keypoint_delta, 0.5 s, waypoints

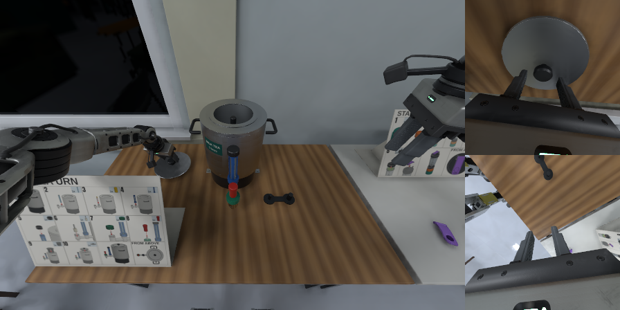R 331 215 224, 0 100 0, 35 0 94, 34. L -296 533 509, 8 94 33, -98 1 21, 58. Base. Head 0 45. Camera 586, 0 71 71, 100 0 0

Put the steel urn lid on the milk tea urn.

R500500500 L501517501500499499500499499 E499499
